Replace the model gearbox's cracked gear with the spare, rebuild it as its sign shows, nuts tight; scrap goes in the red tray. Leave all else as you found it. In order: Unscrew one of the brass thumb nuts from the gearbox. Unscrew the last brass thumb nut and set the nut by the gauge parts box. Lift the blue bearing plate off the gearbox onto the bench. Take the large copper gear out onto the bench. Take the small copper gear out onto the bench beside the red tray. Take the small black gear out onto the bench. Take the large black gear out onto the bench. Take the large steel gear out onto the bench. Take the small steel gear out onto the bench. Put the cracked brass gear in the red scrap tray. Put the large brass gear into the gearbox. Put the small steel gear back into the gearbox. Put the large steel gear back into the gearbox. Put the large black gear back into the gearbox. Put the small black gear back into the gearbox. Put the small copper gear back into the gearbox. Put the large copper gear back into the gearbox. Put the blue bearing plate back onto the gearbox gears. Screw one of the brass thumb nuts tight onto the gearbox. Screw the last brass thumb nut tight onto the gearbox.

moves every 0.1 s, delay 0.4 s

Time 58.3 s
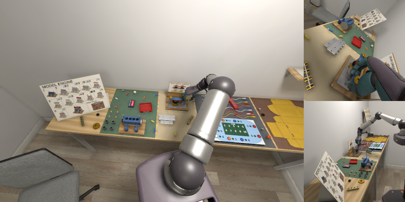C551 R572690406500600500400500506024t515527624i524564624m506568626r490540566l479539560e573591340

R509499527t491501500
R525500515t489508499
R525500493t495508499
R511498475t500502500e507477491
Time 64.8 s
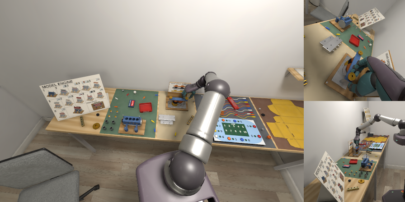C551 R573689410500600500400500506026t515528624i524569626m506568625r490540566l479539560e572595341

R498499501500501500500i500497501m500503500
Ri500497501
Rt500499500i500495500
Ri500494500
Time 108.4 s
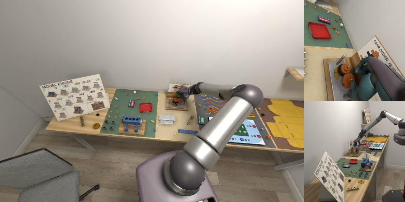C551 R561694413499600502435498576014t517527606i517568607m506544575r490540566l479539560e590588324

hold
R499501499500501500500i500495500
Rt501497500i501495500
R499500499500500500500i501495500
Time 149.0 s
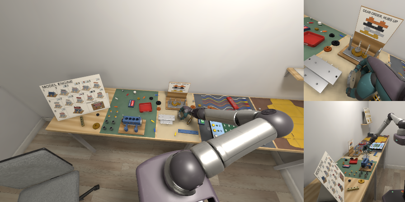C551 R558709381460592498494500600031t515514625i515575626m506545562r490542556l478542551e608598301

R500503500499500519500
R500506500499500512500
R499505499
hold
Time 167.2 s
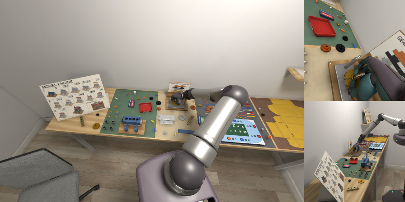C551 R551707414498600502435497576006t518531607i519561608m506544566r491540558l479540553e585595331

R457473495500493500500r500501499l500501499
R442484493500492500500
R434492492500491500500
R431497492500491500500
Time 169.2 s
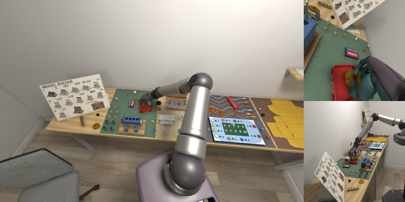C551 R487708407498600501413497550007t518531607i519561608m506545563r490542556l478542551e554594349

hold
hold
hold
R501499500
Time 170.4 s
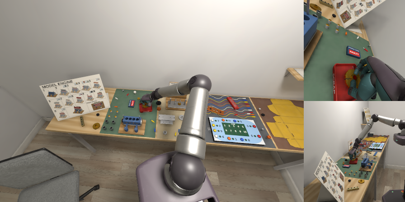C551 R487710407498600501413498549007t518531607i519561608m506545563r490542556l478542551e555596350

R500509499t499507496i501490495r500501500
Rt500502499i500497499r500501500
R500500499t500499500i500501500r500499500
Rt500496500i500503500r500499500
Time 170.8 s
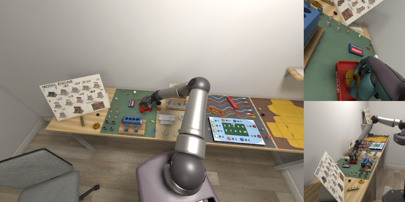C551 R487715407498600501413498549007t518531607i519561608m506545563r490542556l478542551e555600350

Rt500494501i500505500
Rt500494499i500507499m500499505r500499504l500498504
Rt499498499i499505499m500499506r500499503l500499503
Ri499502499m500500506r500499507l501498505
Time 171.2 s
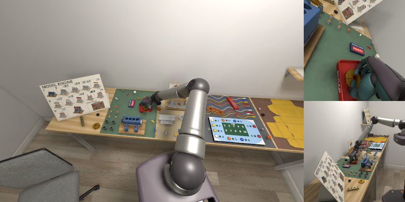C551 R487717407498600501413497549008t518530607i518562609m506545563r490542556l478542551e555602351

Rt500502500m500500506l500500503
R501493499i500499500m500500505l500500503
R500482499r500500502l500500502
R499467499501501500500r500500502
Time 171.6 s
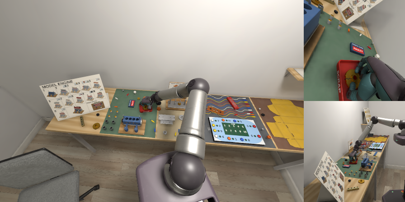C551 R487717407498600501413498549017t517525606i517568608m506544568r490541559l478541554e555602351

R497451498500503500500m500500501e491454491
R494440496500504500500l500500501
R488434493500504500500
R480434490500504500500
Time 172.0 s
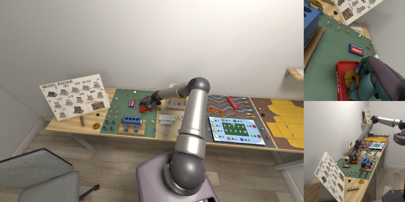C551 R487714407498600501413497549015t517526606i517568608m506544573r490540564l478540558e555601350

R471438486500504500500l501499501
R461447481500505500500
R451458476500505500500
R443472473500505500500
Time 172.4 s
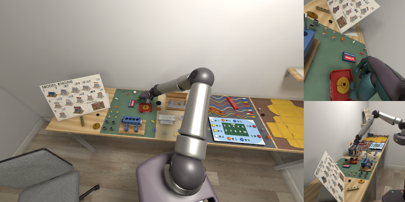C551 R484696406498600502415497553014t517526606i517568608m506544574r490540566l478540559e552585347

R439484471500505500500
R436492470500504500500
R435496470500504500500
R435498469500504500500
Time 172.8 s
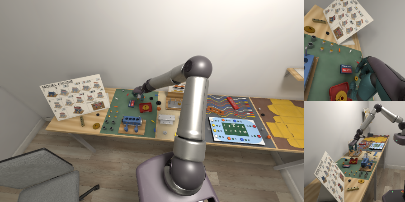C551 R472680400498600502418497557014t517526606i517568608m506544574r490540566l479539560e542568340

R436499469500505500500
R436499469500505500500
R436499470500505500500
R435499470501505500500
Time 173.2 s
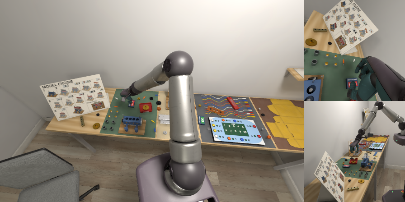C551 R451677391498600502421497561014t517526606i517568608m506544574r490540566l479539560e523561336

R435498469501504500500
R435500469501504500500
R436505469501504500500
R439515471500505500500
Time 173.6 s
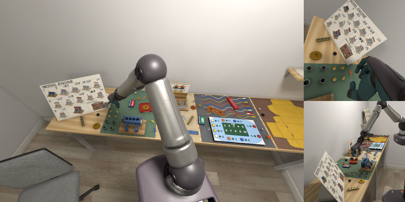C551 R430677382498600501425498566014t517526606i517568608m506544574r490540566l479539560e500559328

R444528473500505500500
R453541477501504500500
R464553481501504500500
R475559486501504500500
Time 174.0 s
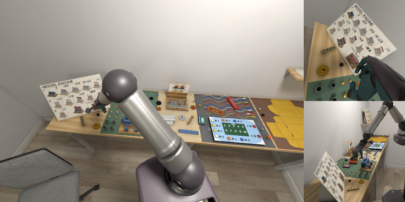C551 R410678373498600501428498569014t517526606i517568608m506544574r490540566l479539560e478562313

R484561491501504501500
R491556495501504501500
R496547497500503501500
R499533498
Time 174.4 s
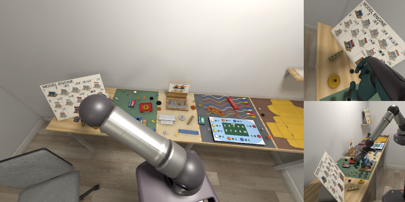C551 R395692366499600502431498573014t517526606i517568608m506544574r490540566l479539560e460575302

R501518498
R502508499500501500500
hold
R501500499
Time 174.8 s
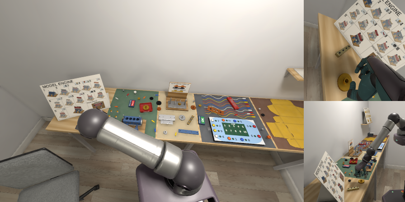C551 R391709364499600502434498575014t517526606i517568608m506544574r490540566l479539560e452592299

hold
hold
hold
hold
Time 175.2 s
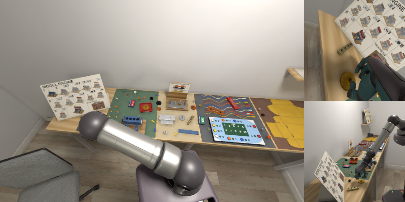C551 R391713364499600502435498576014t517526606i517568608m506544574r490540566l479539560e451596300

hold
R502498500
hold
hold
R502499499
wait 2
R501503497
R501507495
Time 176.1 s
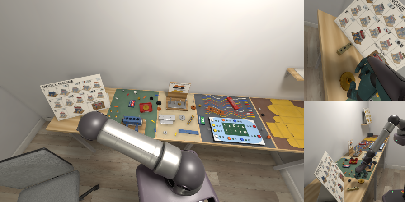C551 R391713364499600502435498576014t517526606i517568608m506544574r490540566l479539560e451596299

R501513495
R501516497
R502514499
R502509499t500505500i500495500
R501504499
R501501499i501495500
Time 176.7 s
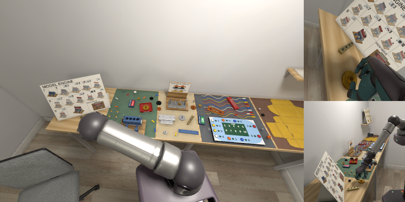C551 R391715363499600502435498576014t517526606i517568608m506544574r490540566l479539560e450597299

Rt500499500i501495500
Rt500497500
Rt500501499i500498499m500500499l500500499
Rt501507497i501495497m500500497r500500497l500500498
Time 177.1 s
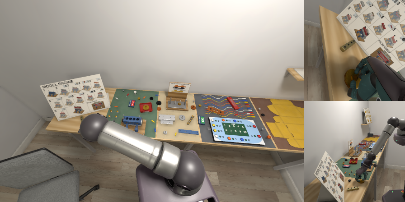C551 R391718363499600502435498576009t517530606i518564608m506544574r490540566l479539560e450600300

Rt501511496i501493496l501500497
Rm500500497r500500497
Rt501510496i502489495m500500497r500500497l501501497
Rm500500497r500500497
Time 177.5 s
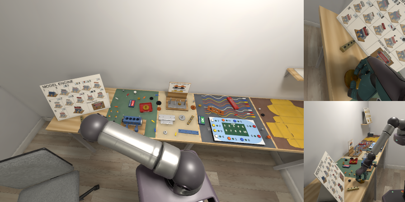C551 R391719363498600502435498576009t517528606i518560607m506544574r490540566l479539559e450600300

R502499499m500500497r500500497l500500498
R502495499m500500497r500500497l500500498
R502488499
R501477499m500500497r499501498l500501498
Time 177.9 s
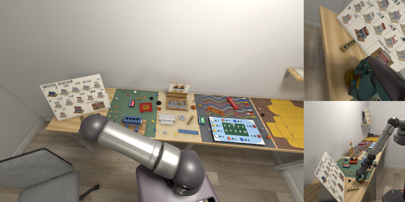C551 R391719363498600502435498576007t518531606i518562607m506544570r490540562l479539556e450600300

R501463500
R503449500
R507438501m500501498r500501499l500501499
R512431503e515449487
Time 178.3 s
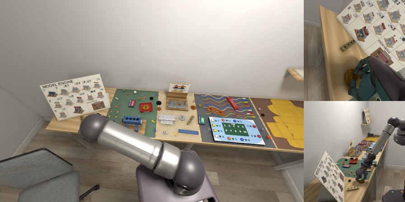C551 R391718363499600502435498576006t518531606i519561608m506544566r491540558l479540553e450599300

R520430505e521447490
R530433508r500501499
R541442512
R553454515
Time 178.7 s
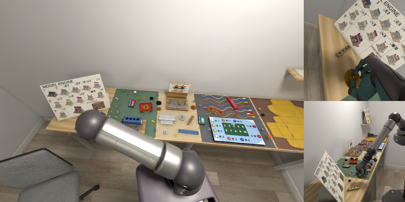C551 R392704363499600502435498576006t518532606i519561608m507544564r490541557l479541552e452588297

R562468519
R567481520
R570490521
R571495521
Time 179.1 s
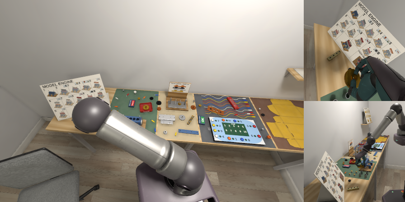C551 R399683366498600502435497576007t518532606i519561608m507545562r490542556l478542551e461570296

R571497521
R571498521
R571498521
R572498522
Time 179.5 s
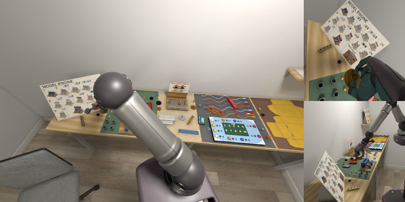C551 R420675372499600502435498576007t518532606i519561608m507545562r490542556l478542551e478557307

R572498522
R572498522
R572498522
R572499522
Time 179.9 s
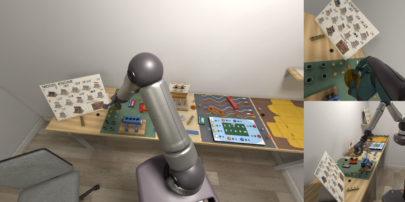C551 R442675379499600502435498576007t518532606i519561608m507545562r490542556l478542551e499553320

R573499522
R573499522
R573499522
R572498522
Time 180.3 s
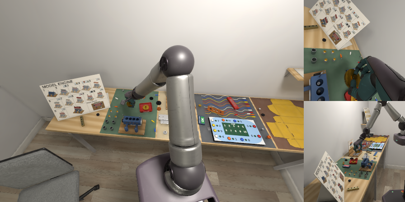C551 R464674386499600502435498576007t518532606i519561608m507545562r490542556l478542551e522552328

R572499522
R572499522
R572499521
R572499521e549519489
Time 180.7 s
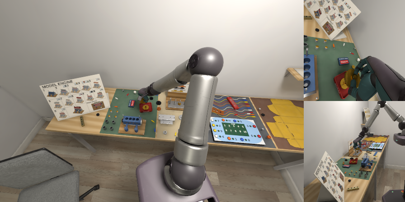C551 R487674393499600502435498576007t518532606i519561608m507545562r490542556l478542551e544555330

R571499521e544520489
R571499521e539521490
R570502521e536525492
R569508521e533529495
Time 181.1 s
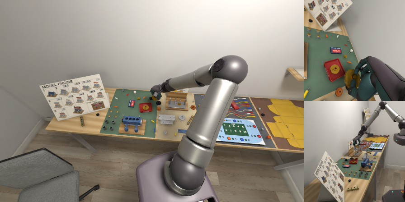C551 R510674401499600502435498576007t518532606i519561608m507545562r490542556l478542551e563561327

R560519518e529534500
R546534513e524539506
R529541508e517539510
R515541504e512535510
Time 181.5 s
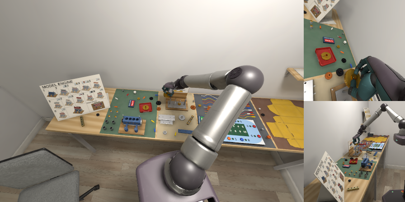C551 R533675408499600502435498576007t518532606i519561608m507545562r490542556l478542551e577568324

R506530501501500500500e507525508
R502517499
hold
hold
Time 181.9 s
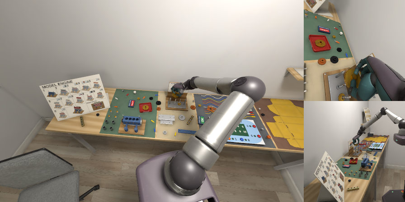C551 R549684413498600501435498576007t518532606i519561608m507545562r490542556l478542551e585579325

hold
hold
hold
hold
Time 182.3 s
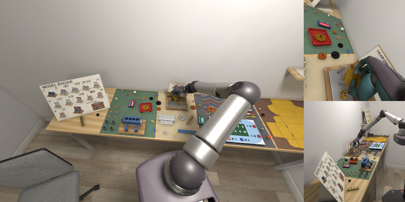C551 R551692414498600502435497576007t518532606i519561608m507545562r490542556l478542551e587586326

R497499498
hold
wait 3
R500501499
R500504500
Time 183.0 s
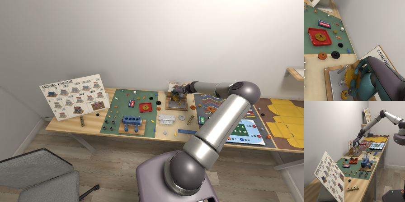C551 R551692414498600502435497576007t518532606i519561608m507545562r490542556l478542551e587586326

R500507500
R500510500
R500514499
R500518499
R500521499
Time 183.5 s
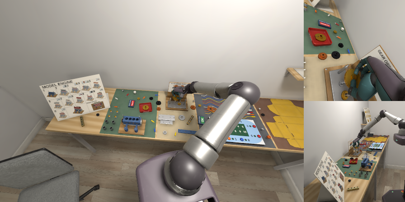C551 R551692414498600502435497576007t518532606i519561608m507545562r490542556l478542551e587586327

R500523499
R499524498
R499524498
R500523499
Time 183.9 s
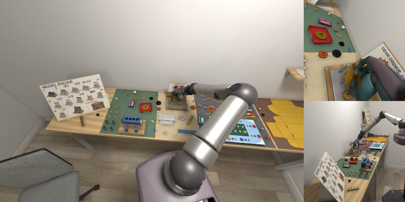C551 R551697414498600502435497576007t518532606i519561608m507545562r490542556l478542551e587590328

R500522499
R500518499
R499513499t501507497i501491496
Rt500502499i500497499
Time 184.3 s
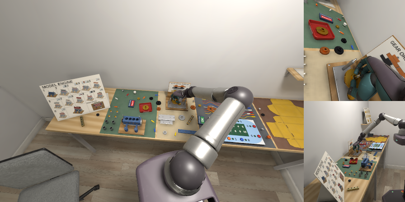C551 R551705414498600502435497576007t518532606i519561608m507545562r490542556l478542551e588596329

R499501499t500499500i500501500
Rt500496501i500503500
Rt499495500i500505500
Rt499495500i499506499m500499505r500500503l500499501
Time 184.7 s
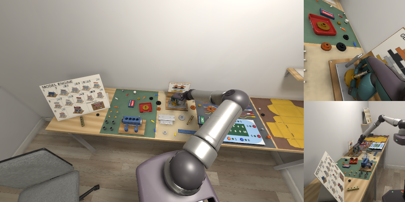C551 R551711414498600502435497576007t518531606i519561608m507545562r490542556l478542551e589601330

Ri499503499m500498507r500499504l500498505
Rt500499500i499501500m500499508r500500505l500499504
Rt500501499m500500506r500500504l500499503
R499493498m500500504r500500503l500500502
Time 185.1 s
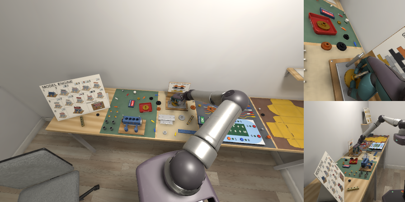C551 R551712414498600502435497576012t518528607i518564608m507545562r490542556l478542551e589602331

R499482498t500501500m500500503
R500470499r500500502l501500502
R500461499
R500456498t500501499i500498499r500499503l501499502
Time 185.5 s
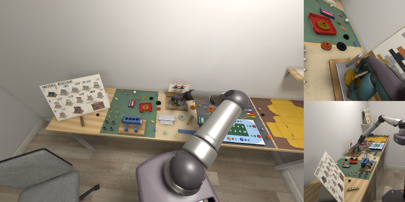C551 R551712414498600502435497576015t517525607i517568608m506543571r490542561l478540555e589602331

R499453497t500505498i501495498m500500498r500499500l500500501
R494458486t500502500i500498500m499500500r500499501l500500501
R487467468t500503499i500497499m500500499r500499500
R479480449t500498501i500501501m500500501r500499501
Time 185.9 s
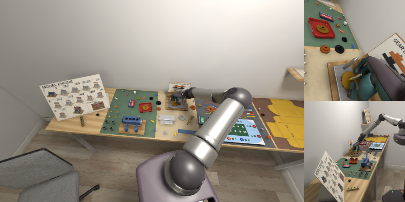C551 R551704414498600502435497576014t517526606i517568608m506543574r490542564l479540558e588596329

R475489437t500502499i500496499m500500499r500500499
R473495432t500499501i500501501m500500501r500500501
R473498430
R473500430r500500501
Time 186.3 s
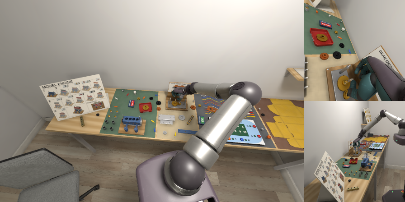C551 R550691410498600502435497576009t517530606i518564607m506543573r490540565l479539559e588584324

R472500430
R472500430
R472501430
R474510433
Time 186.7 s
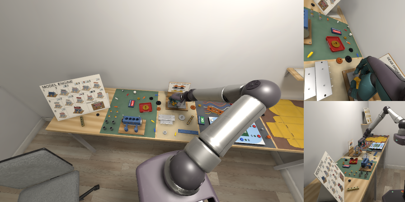C551 R542689390499600503435497576010t517529606i518564608m506543574r490540566l479539559e590574315

R477524439
R481539451e518538512
R486550465e520555519
R491552478e518559520
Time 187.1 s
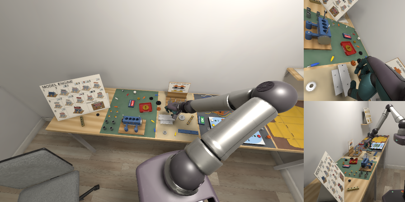C551 R533689368499600503435497576010t517529606i518565608m506543574r490540566l479539559e591569308

R495547487e513553517
R497535493e508539512
R498520496e505523506
hold
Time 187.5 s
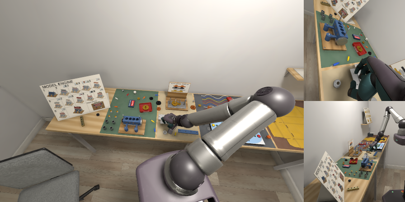C551 R526699352498600502435497576010t517529606i518565608m506543574r490540566l479539559e596578310

hold
hold
hold
hold
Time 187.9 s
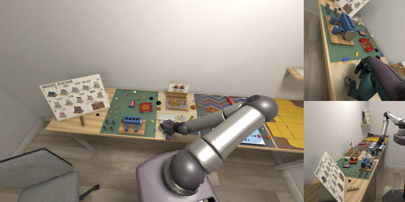C551 R525712348498600502435497576010t517529606i518565608m506543574r490540566l479539559e600592314

hold
hold
R500500500
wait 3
R500505499
R501511499
R501515499
R500515500
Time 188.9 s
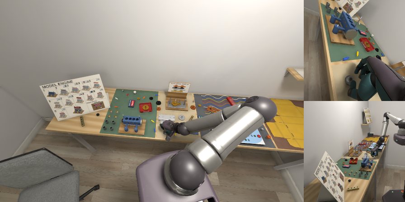C551 R525713349498600502435497576010t517529606i518565608m506543574r490540566l479539559e600594314

R500512499
R500508499
R500504499
Rt500505500i500495500
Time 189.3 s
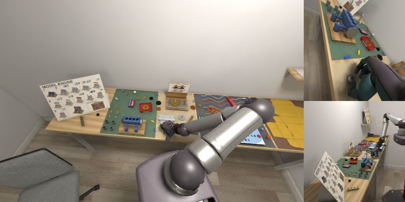C551 R525716349498600502435497576010t517529606i518565608m506543574r490540566l479539559e601596315

hold
Rt500502500i500499500
Rt501502498i501498498m500500499r500500499
Rt501503498i501497498m500500497r500500497l500500498
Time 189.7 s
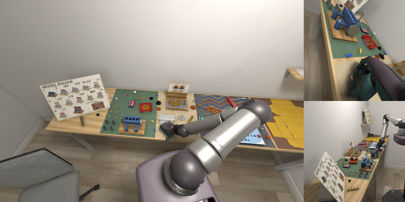C551 R525719349498600502435497576009t517530606i518564608m506543574r490540566l479539559e601600315

Rt501504498i501495498
Rt500505498m500500497r500500497l501500497
Rt500505498i500494498m500500497r500500497
Rt501506498i501494498m500500497r500500497l501501498
R500498500t500507497i501493497m500500497r500500497l500500498
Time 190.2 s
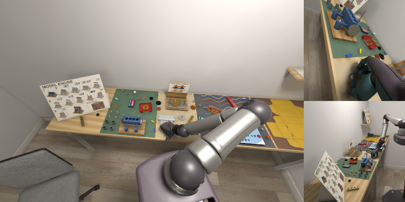C551 R525719349498600502435497576007t518531606i518563607m506543573r490540565l479539559e601600315

R500495499i501492497m500500497r500500497l500500498
R499488499
R499479499t501508497m500500497r500501498l500501498
R500468500
